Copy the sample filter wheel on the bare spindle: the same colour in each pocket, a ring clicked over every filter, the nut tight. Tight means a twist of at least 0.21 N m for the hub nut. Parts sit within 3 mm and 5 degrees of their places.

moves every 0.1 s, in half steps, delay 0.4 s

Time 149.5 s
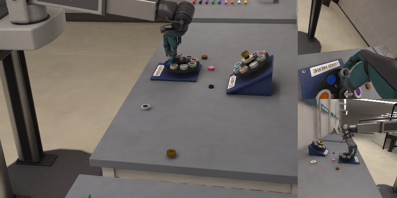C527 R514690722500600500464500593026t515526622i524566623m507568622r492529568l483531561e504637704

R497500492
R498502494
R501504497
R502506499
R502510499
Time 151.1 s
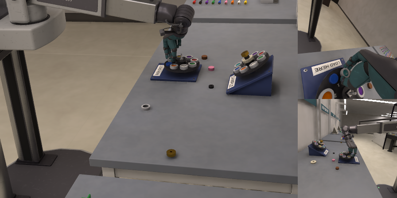C527 R513692722500600500464500593026t515526622i524566623m507568622r492529568l483531561e503639703

hold
Rt500505499i500497500m500498500
Rt500502500i500499500m500499500r500500499
Rt500499500i500500499m500501500r500500501l501500500
R499500498500502500500i500501500r499500500l499500500
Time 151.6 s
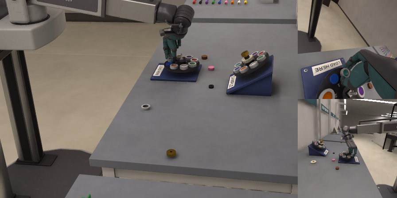C527 R513693722500600500464500593026t515526622i524566623m507568622r492529568l483531561e503639703

Rt500499500i500503500m500501500r500500499l499500500
R502500499500502500500t500499500i500504500m500501500r500500499l501500500
R502500499500502500500t500497500i500503500m500503500l501500500
R502498499500502500500t500495500i500505499m500505500r500500503l500501502
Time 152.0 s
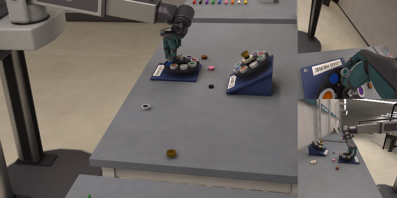C527 R513693721500600500464500593027t515526622i524566623m507569623r492529568l483531561e503639703

R499494496500504500500t500496500r499501506l500501504
R496474484500510500500m500502500r499501506l500501505
R490458465500520500500i499502500r499502506l500501506
R478462427500538500500r500501503l500500502
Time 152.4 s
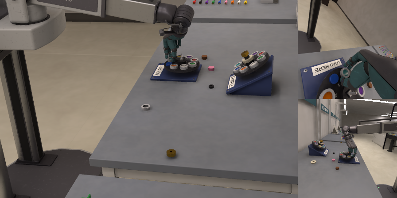C527 R513693722500600500466500594032t515524622i524570624m507571623r492529568l483531560e503639703

R466478395500558500500t500500499r500501503l500501502
R460492376500568500500t500501500l500501504
R460498372500570500500
R461502374500570500500l500500503
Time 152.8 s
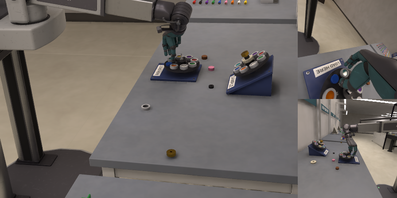C527 R512688718500600500473500596039t515520622i524574623m507575623r491530575l482532566e500635700

R461502374498572501500
R458502373498572501500
R458502373498570501500
R461504374497570499500
